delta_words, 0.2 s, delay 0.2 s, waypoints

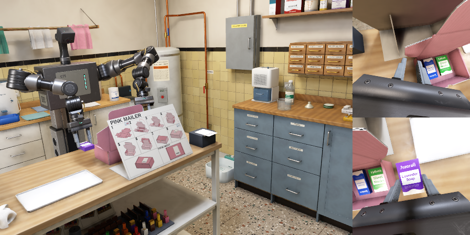R -498 510 1389, 18 96 -19, -73 0 -69, 54. L -193 447 1614, 19 79 -59, -95 0 -30, 26. Base. Camera 643, -1 28 96, 100 5 0

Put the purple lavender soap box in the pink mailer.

R right 77 down 1 away 90 tipaway 1 close 10 L right 0 B500500499
